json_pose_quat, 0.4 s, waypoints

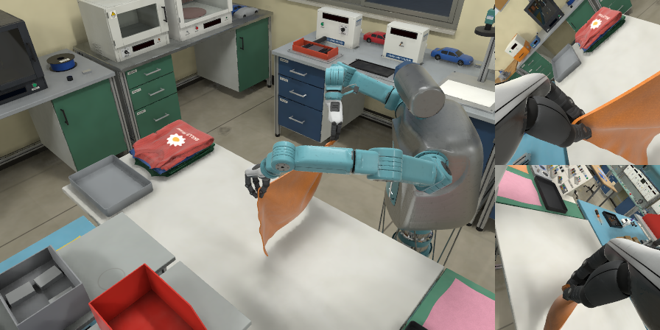R 389 12 337, 0 -1 -100, 0 100 -1, 0, tips 17 41 125, 20 54 125, 5 52 125. L 639 368 338, 0 0 -100, -87 50 0, 0, tips 14 -37 125, 21 -48 125, 4 -47 125. Base. Camera 490 1357 1204, 14 -79 -60, -99 -15 -4
{"right": {"position": [0.389, 0.012, 0.337], "rotation": [0.001, 0.000, -1.000, 0.004], "gripper": 0.000, "thumb": [0.017, 0.041, 0.125], "index": [0.020, 0.054, 0.125], "middle": [0.005, 0.052, 0.125]}, "left": {"position": [0.639, 0.368, 0.338], "rotation": [0.002, -0.502, 0.865, -0.001], "gripper": 0.000, "thumb": [0.014, -0.037, 0.125], "index": [0.021, -0.048, 0.125], "middle": [0.004, -0.047, 0.125]}, "base": [0.000, 0.000, 0.000]}

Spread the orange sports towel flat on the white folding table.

{"right": {"position": [0.390, 0.012, 0.337], "rotation": [0.003, -0.279, -0.960, 0.001], "thumb": [0.020, 0.073, 0.108], "index": [0.019, 0.033, 0.116], "middle": [0.005, 0.041, 0.119]}, "left": {"thumb": [0.019, -0.070, 0.109], "index": [0.018, -0.028, 0.115], "middle": [0.005, -0.037, 0.119]}}
